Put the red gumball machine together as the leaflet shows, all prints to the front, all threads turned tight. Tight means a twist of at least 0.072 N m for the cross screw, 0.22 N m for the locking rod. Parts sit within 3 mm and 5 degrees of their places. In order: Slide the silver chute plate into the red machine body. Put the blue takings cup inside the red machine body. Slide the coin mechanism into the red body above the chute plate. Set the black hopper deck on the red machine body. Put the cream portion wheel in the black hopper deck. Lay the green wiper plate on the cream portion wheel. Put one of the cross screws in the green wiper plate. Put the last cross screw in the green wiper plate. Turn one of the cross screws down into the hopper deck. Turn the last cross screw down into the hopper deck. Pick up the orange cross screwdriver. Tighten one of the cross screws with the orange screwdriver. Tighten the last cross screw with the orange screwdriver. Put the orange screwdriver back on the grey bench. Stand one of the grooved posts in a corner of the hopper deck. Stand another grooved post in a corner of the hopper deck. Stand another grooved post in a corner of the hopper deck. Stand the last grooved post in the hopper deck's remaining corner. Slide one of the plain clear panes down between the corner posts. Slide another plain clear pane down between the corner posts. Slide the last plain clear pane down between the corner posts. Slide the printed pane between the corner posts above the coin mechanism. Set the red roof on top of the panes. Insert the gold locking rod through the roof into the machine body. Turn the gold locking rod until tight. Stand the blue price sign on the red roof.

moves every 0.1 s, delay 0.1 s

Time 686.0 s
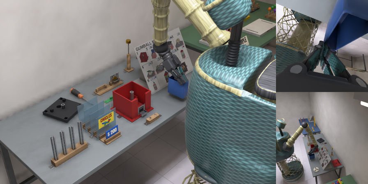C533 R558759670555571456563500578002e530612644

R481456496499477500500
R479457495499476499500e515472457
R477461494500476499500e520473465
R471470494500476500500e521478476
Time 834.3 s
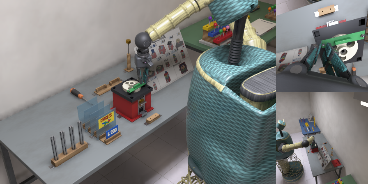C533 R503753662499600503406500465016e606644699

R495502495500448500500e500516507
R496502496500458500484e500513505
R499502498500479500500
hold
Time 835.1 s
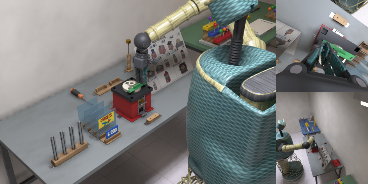C533 R501753661497600502440500420008e606650701

R506501503500552500500e498485493
R506501502501553499500e497485492
R506501500500552499500e496484491
R506501499500552500500e496482490
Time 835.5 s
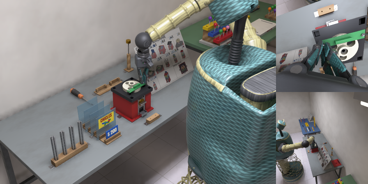C533 R504753663500600502400500496008e606643698

R506501497501552500500e494482490
R505501496500552499500e493482489
R504501495500552499500e492481487
R504501494500552500500e492481486
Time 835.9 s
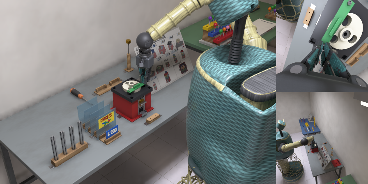C533 R506753662501600502421500561008e605636695

R502501494500553500500e491480485
R501501493500554499500e488478483
R500501493500554499500e486478481
R499501493500555500500e485477479
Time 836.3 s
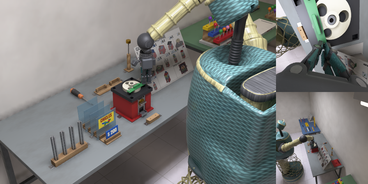C533 R508753659502600500490500599008e602628688

R498501493500555500500e483476476
R496501494500556499500e481476474
R495501495500557499500e479476471
R494501496500557500500e478476468
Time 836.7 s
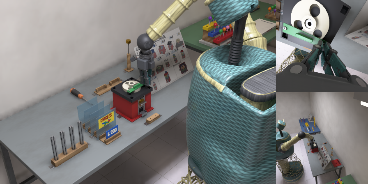C533 R507753656502600498568500573008e595617678

R494501497500550500500e480479470
R497501499500529499500e487489482
R499501500
R500501501500501500500
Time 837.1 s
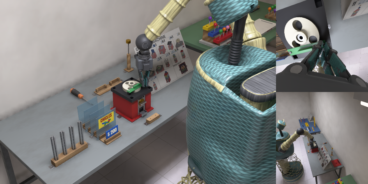C533 R505753655501600498597500524008e587608666

hold
hold
R500500500500499500510
R500499500500499500509
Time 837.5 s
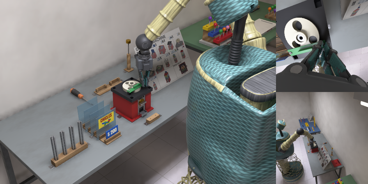C533 R505753656501600498597500523008e587608666

R500493500
R499486500
R500480500e512493499
R500479499e514493500
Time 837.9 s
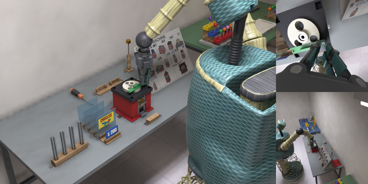C533 R505747656500600498597500524017e591606666

R500483499
R499489500
hold
R500499500
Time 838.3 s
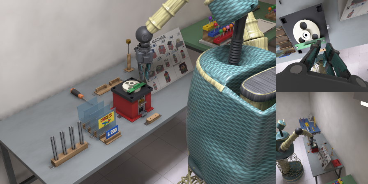C533 R505742656500600498597500524017e594604665

hold
hold
hold
B500500509
B500500525
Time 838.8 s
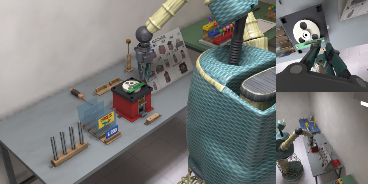C533 R505742655501600498597500524017e594604665

R498500498 B500500541
R497500498 B500500554
B500500562
B500500565
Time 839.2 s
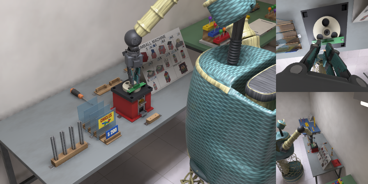C533 R489742642501600498593500537017e579604664

R500500499 B500500561
B500500553
B500500540
R501499501 B500500523
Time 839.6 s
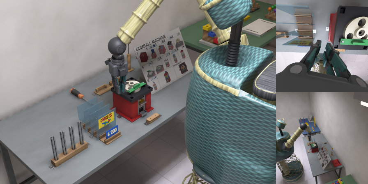C533 R472742621501600498585500553017e555604659

hold
R502500502
R501500501
hold
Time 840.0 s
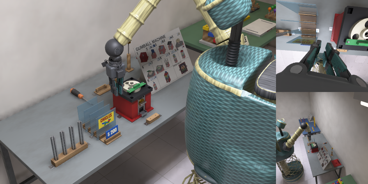C533 R470742619501600498583500555017e551604657

hold
hold
R494500506501492500540
R487500514501483501540
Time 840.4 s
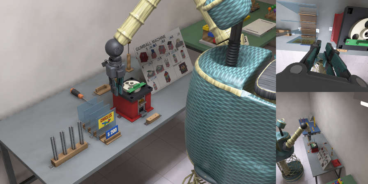C533 R470742619501600498583500556018e551604657

R481501521501474502540e499520525
R477502526502467502525e498525530
R473501529502464503500e499528531
R472501529501463503500e500529531
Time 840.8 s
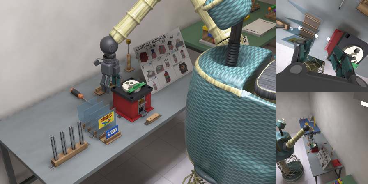C533 R461742629499600501551500586071e550612667

R472502529501462504500e501531530
R472502529501462504500e501532529
R472502530500463504500e501534528
R472504529500463504500e500535526
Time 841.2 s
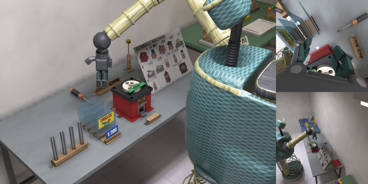C533 R449743642494600499496500600070e550626681

R474508527499462504500e498538524
R475512526498462504500e497540522
R476516525498462504500e494542519
R477520524498462503500e492543516
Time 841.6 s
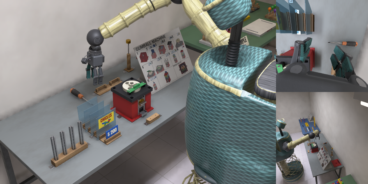C533 R437747655491599492441501581070e550643691

R478523522498462503500e489543512
R479526522497463503500e486544508
R479526522497463502500e484544504
R479526522497462501500e479543498
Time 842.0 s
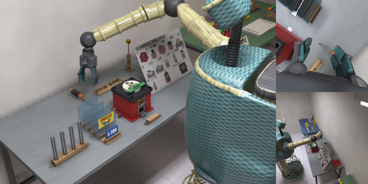C533 R427758665495598483407501536070e544663697

R479526521497462501500e475539492
R479526521497462501500e472538487
R478525522497462501500e468537481
R479526522497463500500e465536475
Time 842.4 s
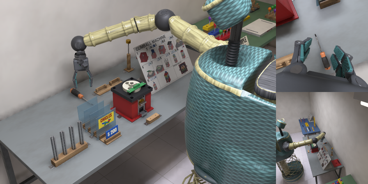C533 R418769675506597478403500478070e534681694

R480524520498465499500e462533469
R482521518499468499500e464528466
R487515513500476499500e472520471
R491509508500485500500e481513479
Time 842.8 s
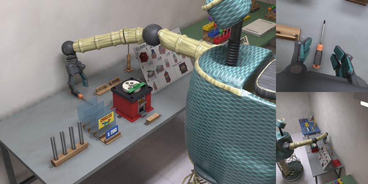C533 R410779684518596479426499433070e518696681

R495503504501493500500e491507489
R498499500e498500497
hold
hold
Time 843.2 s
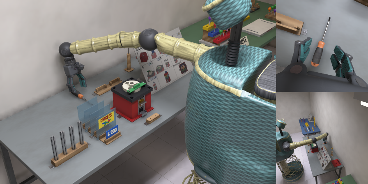C533 R409781686521596481432500426070e513700675

hold
R500500500
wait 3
R500499500
hold
hold
R499499499
hold
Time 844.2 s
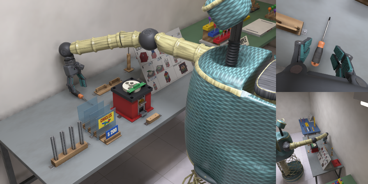C533 R409781686520596482432500426070e513700675

hold
hold
R499507503500501500480
R498515504500503500500
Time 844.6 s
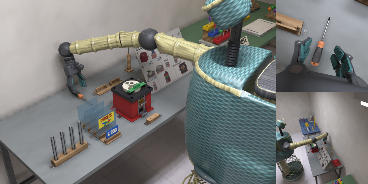C533 R408781686520596482432500426070e513700675

R499522503
R499522502500501500500
R500517501
R500512500
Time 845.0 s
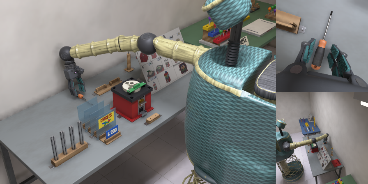C533 R408789687520596481430500428050e511706672

R500507500
hold
hold
R500499500500500500460
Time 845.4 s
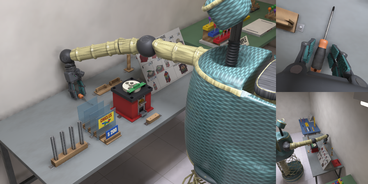C533 R408793687520596481430500429051e510708671

R500499500500500500460
R500499499500500500460
R500499499500500500490
R500499500500500500490
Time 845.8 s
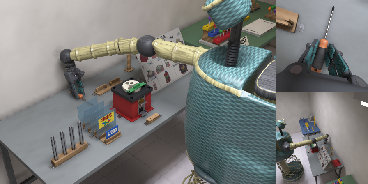C533 R408792687520596481430500429032e510708671

R500500500500500500490
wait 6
R500500499
hold
hold
R500489499502500503500
R500477500504500505500
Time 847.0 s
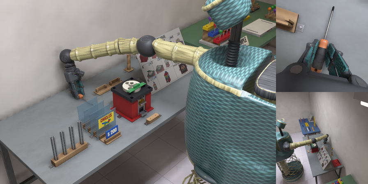C533 R408792687520596481430500429032e511706673

R501462502506500507500e521466526
R500453501508501509500e524459527
R499448500509501510500e524454523
R500447500509500510500e523455518
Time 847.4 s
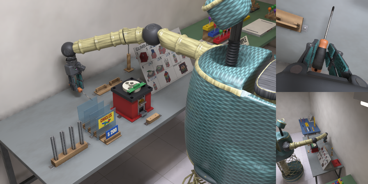C533 R407778688510599490430500429032e519693682

R499446500509500510500e522457514
R499446501510500510500e520459510
R500447501510500509500e520459506
R502448499509500509500e521461505
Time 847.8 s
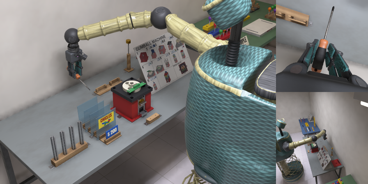C533 R407754688494600506430500429032e529673688

R506454496509500509500e523464506
R509464493508500509500
R510475493507503507500
R512482491506506505500
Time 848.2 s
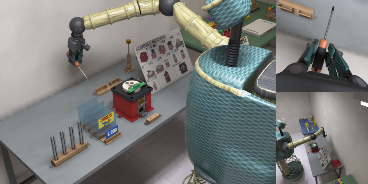C533 R410735686480596520430500429032e539657691

R520484486507512506500e515473498
R529483481510517507500e517467495
R537484476512519507500e514463489
R541488472512519506500e509463484
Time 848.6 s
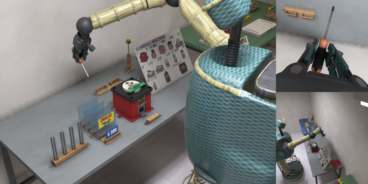C533 R418727681475590535418499442032e546645690

R543491470513520505500e503465479
R543491471514520504500e497468474
R543490471514520503500e491470470
R544490470514521502500e487473467
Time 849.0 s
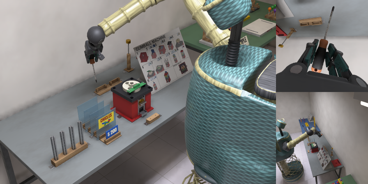C533 R437722668480578559405499468032e549629682

R544490470515521501500e483476464
R544491470515521500500e480480462
R543490470515521498500
R543490470515521497500e478470439
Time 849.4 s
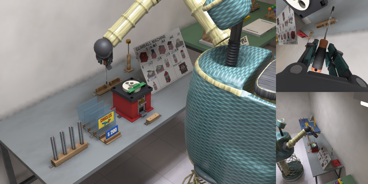C533 R457718655498563578400499498032e543618667

R543490469515520496500e479463422
R542489469514520496500e482472429
R536493474512518496500e484482436
R527499482509515496500e485487436
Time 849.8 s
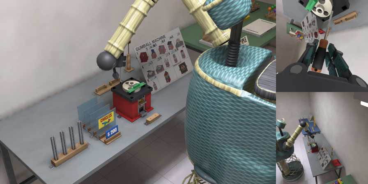C533 R476714642524544587404500527032e535605639

R517505487505510497500e487492447
R509510490502505498500e489500471
R504514495e489507490
R501516499e490509498
